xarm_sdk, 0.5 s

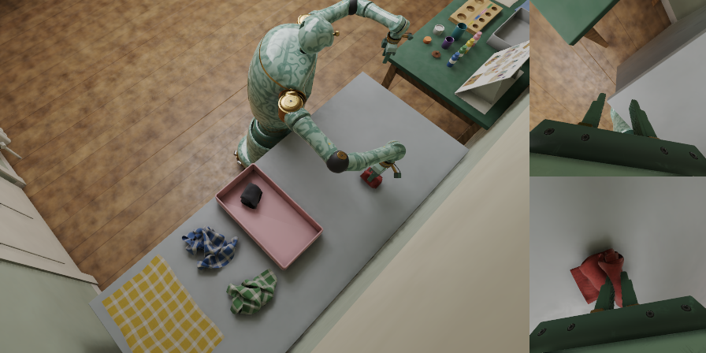R 535 -371 838, -19 -26 -95, -58 -75 32, 12. L 536 305 930, -1 0 -100, 7 -100 0, 42. Base. Camera 157 -1112 2322, -8 40 -91, 98 19 0
right.set_servo_cartesian([534.6, -371.5, 838.1, 161.4, -0.4, -38.0])
right.set_gripper_position(94)
left.set_servo_cartesian([536.1, 304.9, 929.7, 179.9, 0.3, 4.1])
left.set_gripper_position(328)
base.move(0.0, 0.0, 0.0)

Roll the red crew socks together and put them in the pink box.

right.set_servo_cartesian([542.1, -360.2, 843.3, 144.7, -0.2, -36.4])
right.set_gripper_position(47)
left.set_servo_cartesian([536.2, 305.0, 929.6, 179.8, 0.4, 4.0])
